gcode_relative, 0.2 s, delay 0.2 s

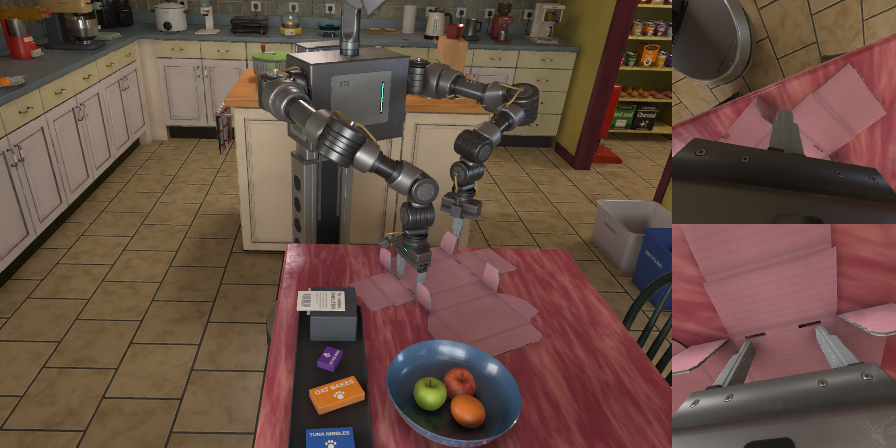R 549 -74 15, 0 0 -100, -100 6 0, 86. L 471 158 65, 0 1 -100, 90 44 0, 0. Base. Camera 1458 -844 832, -76 44 -48, 49 87 3

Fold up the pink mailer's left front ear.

T1 G91 G1 X0.0 Y0.0 Z0.0 A0.0 B0.0 C0.0 S86.0
T2 G91 G1 X-0.6 Y-15.7 Z-9.3
